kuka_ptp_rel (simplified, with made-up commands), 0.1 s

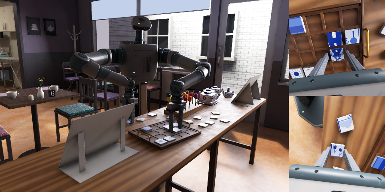R joints 91 41 -122 133 -113 67 -22, 413 -192 764, 0 0 -100, 87 48 0, 51. L joints 80 15 -98 78 83 -78 -95, 660 35 773, 0 0 -100, -35 94 1, 68. Torso joints 666. Base. Camera 1804 -590 1276, -91 33 -23, 34 94 1

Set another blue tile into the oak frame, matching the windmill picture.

R: PTP_REL {A1 0.73, A2 -1.57, A3 1.60, A4 -0.38, A5 2.18, A6 0.85, A7 5.00}
R: GRIP(42.2)
L: PTP_REL {A1 0.85, A2 2.29, A3 0.04, A4 2.55, A5 0.52, A6 -0.38, A7 4.62}
